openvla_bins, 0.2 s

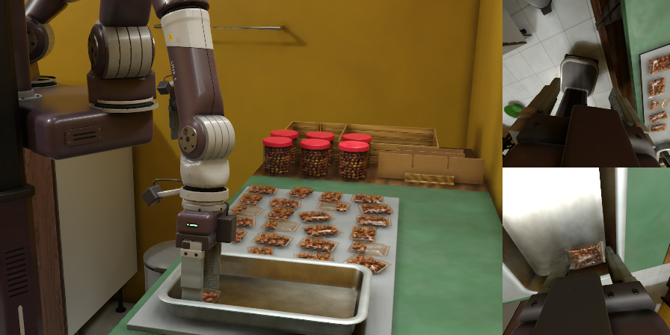R -74 179 922, -4 99 13, -24 12 -96, 69. L -150 -74 1539, -1 97 26, 70 19 -68, 94. Base. Camera 1248, 1 -97 -26

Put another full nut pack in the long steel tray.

128 114 124 128 128 128 187 128 128 128 128 128 128 255 128 128 128
